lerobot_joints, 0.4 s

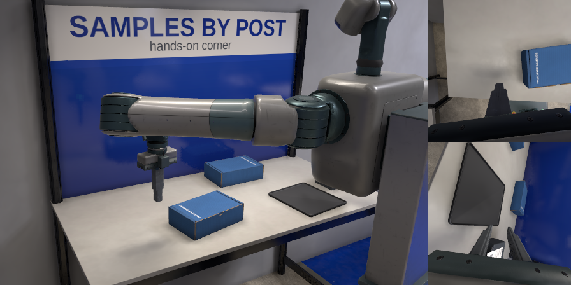R joints 60 96 -127 117 -78 -36 66, 405 -532 918, 86 16 -49, 50 -3 86, 41. L joints 92 49 -110 104 87 -72 55, 589 300 985, 0 0 -100, 1 -100 0, 0. Torso joints 835. Base. Camera -474 1025 1589, 70 -65 -30, -67 -74 3
{"right_j1.pos": 60.2, "right_j2.pos": 95.7, "right_j3.pos": -126.6, "right_j4.pos": 116.8, "right_j5.pos": -77.8, "right_j6.pos": -36.1, "right_j7.pos": 66.0, "right_grip.pos": 32, "left_j1.pos": 92.2, "left_j2.pos": 49.1, "left_j3.pos": -109.9, "left_j4.pos": 103.7, "left_j5.pos": 86.7, "left_j6.pos": -71.8, "left_j7.pos": 55.2, "left_grip.pos": 0, "t1.pos": 834.7, "forward.pos": 0.0, "left.pos": 0.0, "turn_left.pos": 0.0}

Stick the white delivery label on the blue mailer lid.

{"right_j1.pos": 49.0, "right_j2.pos": 88.3, "right_j3.pos": -130.2, "right_j4.pos": 93.0, "right_j5.pos": -98.4, "right_j6.pos": -62.6, "right_j7.pos": 93.6, "right_grip.pos": 32, "left_j1.pos": 92.0, "left_j2.pos": 49.0, "left_j3.pos": -110.0, "left_j4.pos": 103.6, "left_j5.pos": 86.5, "left_j6.pos": -71.6, "left_j7.pos": 55.2, "left_grip.pos": 3, "t1.pos": 836.7, "forward.pos": -0.2, "left.pos": -0.1, "turn_left.pos": 0.0}
